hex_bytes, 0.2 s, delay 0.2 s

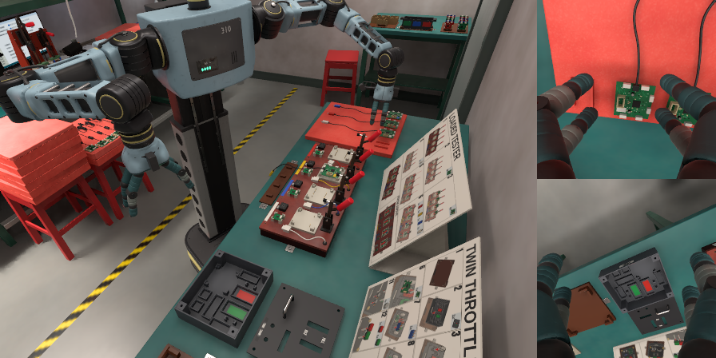R -263 449 511, 0 100 0, 78 0 62, 112, tips 19 -66 131, 19 66 131, -19 66 131, -19 -66 131. L 393 611 1082, -3 100 -4, 37 5 93, 60, tips 19 38 131, 19 -38 131, -19 -37 131, -19 38 131. Base. Camera 707, -3 64 77, 100 5 0

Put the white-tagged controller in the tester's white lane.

8008008008008008000008008008008008008008008008008008008007FB80180C800800800774800800800800800800800800800800800800800800800
